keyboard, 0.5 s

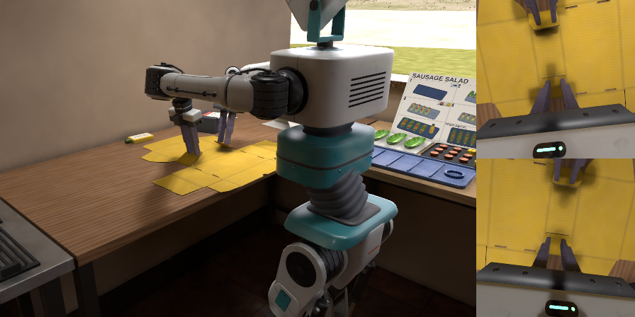R -54 504 1532, -15 98 -16, -74 0 67, 26. L -163 504 1411, 15 97 16, 74 0 -67, 26. Base. Camera 550, 0 36 93, 100 0 0

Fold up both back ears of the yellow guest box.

R> a5 f20 s5 k6 j5 L> d5 f20 w5 i6 l5
